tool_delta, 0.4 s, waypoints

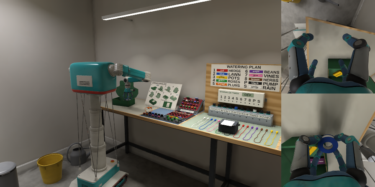R -152 502 2226, 0 100 -1, -98 0 -20, 43, tips 0 -29 123, 28 0 122, 0 28 123, -28 0 123. L -493 477 2436, 1 100 0, -28 1 96, 96, tips 0 55 123, 55 0 123, 0 -55 123, -55 0 123. Base. Camera 1454, 0 20 98, 100 2 0

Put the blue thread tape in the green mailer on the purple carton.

R350564493500499493486t500510496i484500495m500483494r516500495 L500500500500500500501t500500500r500500500 B500500500
